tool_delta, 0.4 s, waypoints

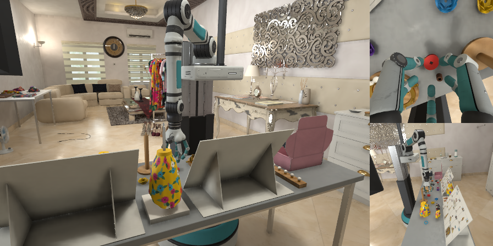R -48 418 977, 0 100 0, -45 0 89, 60, tips 0 -38 146, 36 -12 147, 22 31 147, -22 31 147, -36 -12 146. Base. Camera 493, 0 24 97, 100 -1 0

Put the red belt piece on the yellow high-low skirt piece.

R499501506499500500501t500500500i500500500m500501500r500500500l501500500 B500500500
